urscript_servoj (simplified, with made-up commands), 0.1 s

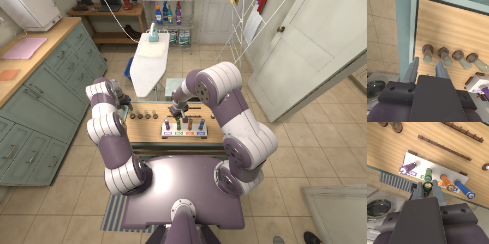R joints -32 21 29 95 0 26 0, 413 33 218, 12 8 -99, 52 -85 0, 25. L joints 25 63 16 53 0 50 -25, 543 413 120, -1 0 -100, 0 -100 0, 46. Torso joints 849. Base. Head 0 60. Camera 10 2 858, 50 0 -87, 0 -100 0
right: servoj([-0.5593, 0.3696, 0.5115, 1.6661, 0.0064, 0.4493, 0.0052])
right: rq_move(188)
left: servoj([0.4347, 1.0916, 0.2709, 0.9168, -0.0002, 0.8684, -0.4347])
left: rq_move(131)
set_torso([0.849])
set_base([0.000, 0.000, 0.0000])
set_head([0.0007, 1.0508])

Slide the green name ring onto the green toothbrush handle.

right: servoj([-0.5601, 0.3868, 0.5175, 1.6568, 0.0064, 0.4345, 0.0059])
right: rq_move(201)
set_base([0.000, 0.000, 0.0001])
